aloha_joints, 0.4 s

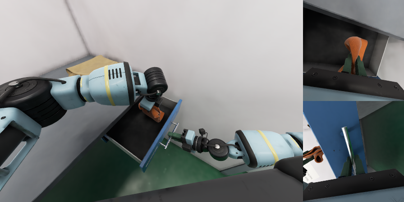R joints 93 63 -113 125 -47 -23 15, 420 -143 718, 57 70 -42, -28 -32 -91, 12. L joints 120 3 -94 86 -108 88 135, 535 -47 832, 28 6 -96, 75 -63 18, 12. Torso joints 336. Base. Head -8 48. Camera 215 -11 1234, 66 -9 -74, -14 -99 0
[2.090, 0.056, -1.635, 1.500, -1.892, 1.529, 2.354, 0.11, 1.616, 1.106, -1.977, 2.189, -0.822, -0.405, 0.269, 0.11, 0.336, 0.000, 0.000, 0.000, -0.139, 0.838]

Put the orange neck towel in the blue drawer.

[2.074, 0.084, -1.646, 1.553, -1.912, 1.518, 2.393, 0.06, 1.622, 1.108, -1.977, 2.190, -0.818, -0.406, 0.266, 0.00, 0.336, 0.000, 0.000, 0.000, -0.139, 0.838]
